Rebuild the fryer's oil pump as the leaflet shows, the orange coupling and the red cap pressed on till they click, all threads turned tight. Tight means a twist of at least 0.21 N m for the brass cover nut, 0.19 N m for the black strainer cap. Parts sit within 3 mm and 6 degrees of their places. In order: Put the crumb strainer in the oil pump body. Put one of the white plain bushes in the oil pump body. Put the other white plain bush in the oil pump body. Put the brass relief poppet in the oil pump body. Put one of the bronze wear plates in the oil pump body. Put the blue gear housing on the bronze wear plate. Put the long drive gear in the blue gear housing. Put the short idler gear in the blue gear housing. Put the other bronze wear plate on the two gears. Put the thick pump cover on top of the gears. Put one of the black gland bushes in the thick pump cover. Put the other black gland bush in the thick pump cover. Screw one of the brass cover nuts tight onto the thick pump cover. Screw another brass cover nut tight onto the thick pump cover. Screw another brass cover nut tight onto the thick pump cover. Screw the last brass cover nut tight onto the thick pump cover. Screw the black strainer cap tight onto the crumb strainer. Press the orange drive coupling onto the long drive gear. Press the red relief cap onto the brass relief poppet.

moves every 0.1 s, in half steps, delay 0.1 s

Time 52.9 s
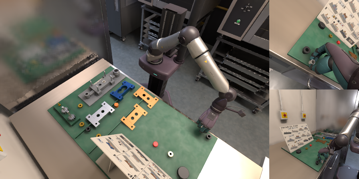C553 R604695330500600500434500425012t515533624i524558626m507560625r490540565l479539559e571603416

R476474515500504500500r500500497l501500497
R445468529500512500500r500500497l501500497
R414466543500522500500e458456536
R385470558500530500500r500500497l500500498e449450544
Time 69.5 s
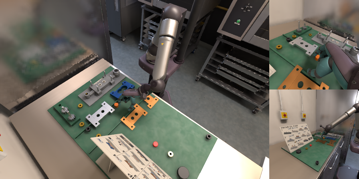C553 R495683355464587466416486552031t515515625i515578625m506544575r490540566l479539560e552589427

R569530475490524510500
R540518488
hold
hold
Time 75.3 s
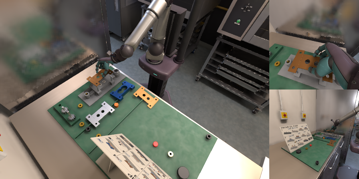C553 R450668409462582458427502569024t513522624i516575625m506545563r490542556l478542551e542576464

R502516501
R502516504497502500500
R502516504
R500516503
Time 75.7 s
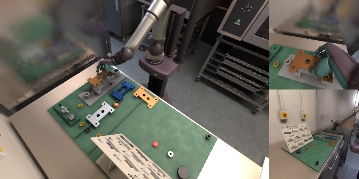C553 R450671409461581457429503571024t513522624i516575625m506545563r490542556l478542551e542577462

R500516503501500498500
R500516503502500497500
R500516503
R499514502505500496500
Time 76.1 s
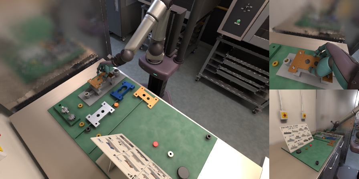C553 R450675409461582458429503571024t513522624i516575625m506545563r490542556l478542551e541577459

R499514502
R502514501504500495500
R502516501502500497500
R500516503
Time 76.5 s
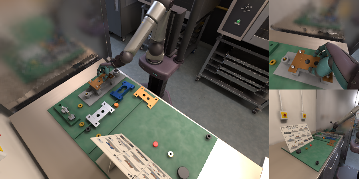C553 R450678409463584460429503571024t513522624i516575625m506545563r490542556l478542551e540578456

R500516503
R500514503
R500510503
hold
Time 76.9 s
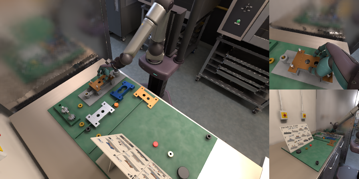C553 R450681409463584460429503571024t513522624i516575625m506545563r490542556l478542551e540578453

hold
R502498504
hold
hold
hold
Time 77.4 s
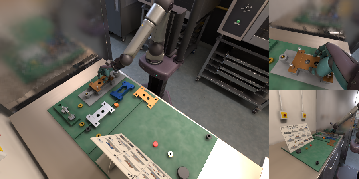C553 R450681409463584460429503571024t513522624i516575625m506545563r490542556l478542551e539578453

R500498503t506537485i504461485m500500501r499501500l500500501
R500496503t504520494i502477494m500499505r499500503l501498502
Rt502499499i499498499m500499508r500498508l501497505
R500492503t502491500i498506500m500500507r500499506l501498507
R500480503t502490500i498507500m500500506r500499503
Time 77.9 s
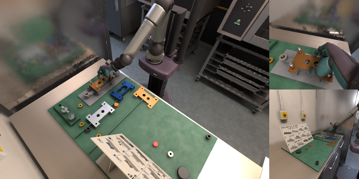C553 R449681409463584460429503571024t514521624i516575625m506544569r490541561l479539555e540578453

R500470503t501492500i499507500m500499504r500500502
R502462501t500497500i500502500m500499503r500500502l500500502
R500460503r500500502
R502470501r500500502
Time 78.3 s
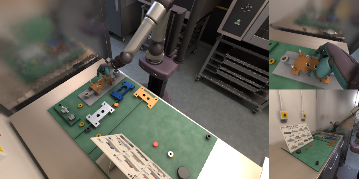C553 R450677409463584460429503571035t515512624i515581625m506543574r490541564l479539559e540577457

Rt500501500
hold
hold
hold
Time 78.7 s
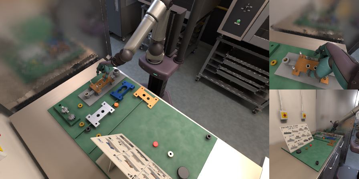C553 R450674409463584460429503571035t515513624i515581625m506543574r490541566l479539560e541577459

Rt500499500i500501500
Rt500494501i502507501m499501511
Rt500485501i505516501m499509532
Rt500479500i506521499m499538547
Rt500482498i506514499m501560538
Rt500489498i504509498m501546519
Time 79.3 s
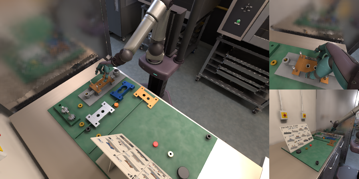C553 R450674409463584460429503571072t515495625i521600626m505564617r490541566l479539560e541577459

Rm501528502
Rm500511499
Rm500507499
R503490502501500498500t500511501i500488501m500492499
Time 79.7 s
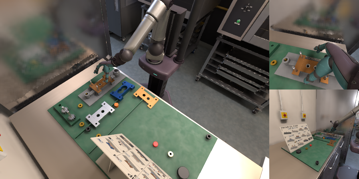C553 R450674409463584460429503571096t515488623i523606624m506605626r490541566l479539560e541577459

R508472499502498494500m500489500
R526456492507496488500t500508501i500494500m500490500
R552446482511492479500m500499500
R583454470517490471500t500507501i500497500m500497500r500500499l500500499
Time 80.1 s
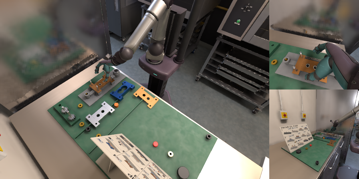C553 R452669408467586462429504570082t515498624i523595625m506595625r490541566l479539560e542576464

R608474461521488466500t500501500i500499500m501500500r500499500l501500500
R618504457525486461500t500506501i500497501m500496500l500500499
R618536454526486459500t500498499i500501500m500499500r500500501l501500500
R604564459526486459500m499500500
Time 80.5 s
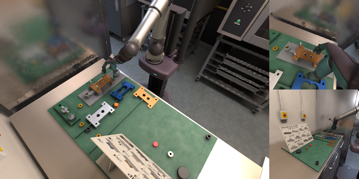C553 R469666403486595471426509566076t515502625i523594626m506593625r490540566l479539559e543576466

R583588468525486461500t500497499m500501500
R557594478521488466500m500501500
R531588489517492475500
R515566497511494483500i500499500
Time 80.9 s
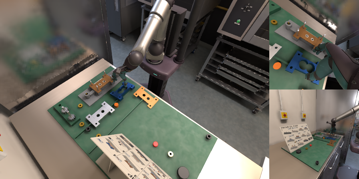C553 R483680398507598484424516563079t515500624i523594625m506593625r490540566l479539559e541578454

R506538499
hold
R500504503
hold
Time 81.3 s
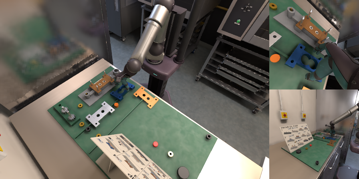C553 R484686397513598487423518562079t515500624i523594625m506594625r490540566l479539559e540579449

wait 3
R499498504
hold
hold
R498512503500502500500t500506500i500495500m500495500
R496526502502502501500
R498534503t500506500i500495500m500495500
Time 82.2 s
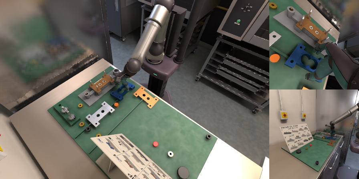C553 R484687398513598488424518562074t515502624i523591625m506591625r490540566l479539559e540580448

R499534502t500505500i500498500m500498500
R500526503t500512500i500494500m500495499r500500498l500500498
R500518503t500501500i500499500m500499500r500500499l499500500
Rt500497500r500500501l500500501
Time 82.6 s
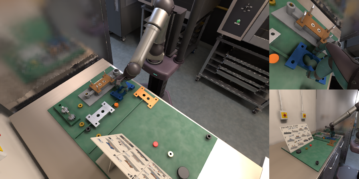C553 R484693397512599488424517562059t515511624i523585625m506586625r490540565l479539559e539581445

Rr500500501l500500501
hold
R499500502
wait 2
R500500503t500506500i500495500m500495500
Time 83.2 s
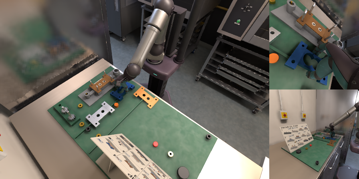C553 R484694398512599488424517562065t515507624i523587625m506587625r490540566l479539560e539581444

hold
R500502503t500506500i500495500m500495500
Rt500499500i500495500m500495500
R500500503t500499500i500495500m500495500
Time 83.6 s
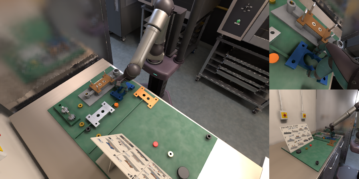C553 R484694398512599488424517562056t515511624i523582625m506582625r490540566l479539560e539581444

R500496503t500507500i500497500m500497500
R500480503t502527496i499490499m500490498r500500498l500500498
R499458502502500501500t503542489i499482497m500483495r500500497l501500497
R489426504502500504500t504545486i498478496m499479493r500500497
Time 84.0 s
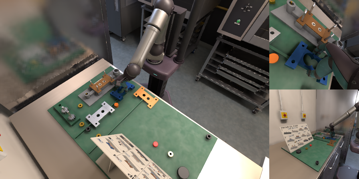C553 R484692398512599488424517563052t515513624i524581626m506581626r490540564l479539558e539581445

R476398509505502506500t504546485i498475495m499476492r500500497l501501497
R452380516507502508500i498475494r500500497
R428378525508502509500r500500497l500500498
R402394533510502510500r500500497l500500498
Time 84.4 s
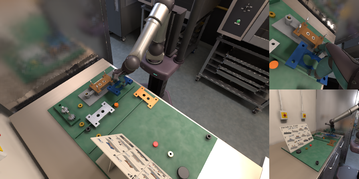C553 R477675399508599492424511563051t515513625i524580625m506580625r490540561l479540555e540578453

R384416540511502509500
R374446542511502509500t504546484i498476495r500501497l500501498
R376476544510502510500
R399506536508502509500
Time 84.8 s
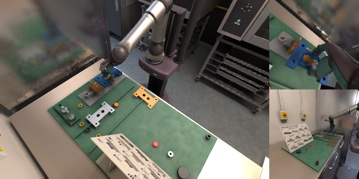C553 R458665405503600498424504565051t515513625i524580625m506580625r490541558l479540552e537579450

R428524525r500501499l500501499
R461524515
R481514508500500503500
Rr499501499l500501499
